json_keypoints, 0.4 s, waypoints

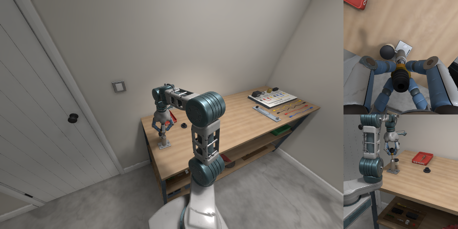R 536 3 1028, 0 0 -100, -98 22 0, 33, tips 0 -26 156, 26 0 157, 0 27 157, -26 0 157. Base. Camera 21 133 1573, 73 -27 -62, -35 -94 0
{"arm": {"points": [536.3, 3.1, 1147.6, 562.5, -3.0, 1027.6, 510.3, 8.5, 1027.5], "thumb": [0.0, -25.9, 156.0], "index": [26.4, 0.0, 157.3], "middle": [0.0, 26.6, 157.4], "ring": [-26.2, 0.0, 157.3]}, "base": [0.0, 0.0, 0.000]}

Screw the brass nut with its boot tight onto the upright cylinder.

{"arm": {"points": [536.6, 3.2, 1138.2, 555.7, -0.3, 1018.2, 517.6, 6.1, 1018.2], "thumb": [0.0, -0.9, 142.1], "index": [-15.6, 0.0, 128.6], "middle": [0.0, -14.6, 128.9], "ring": [14.9, 0.0, 129.0]}}
